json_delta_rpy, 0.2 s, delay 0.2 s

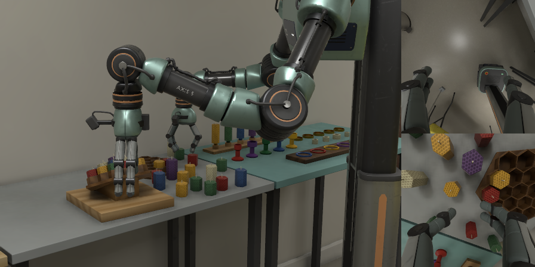R 426 -475 93, 0 -1 -100, 95 -32 0, 44, tips 0 -31 145, 12 30 146, -12 30 147. L 496 410 249, 0 0 -100, 0 -100 0, 126, tips 0 75 145, 12 -74 147, -12 -74 147. Base. Camera 330 1598 608, 2 -98 -22, -100 -2 1

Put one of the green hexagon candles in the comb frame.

{"right": {"position": {"x": -40.7, "y": -10.3, "z": -3.2}, "rotation": {"roll": 0.1, "pitch": -0.1, "yaw": -0.8}}}
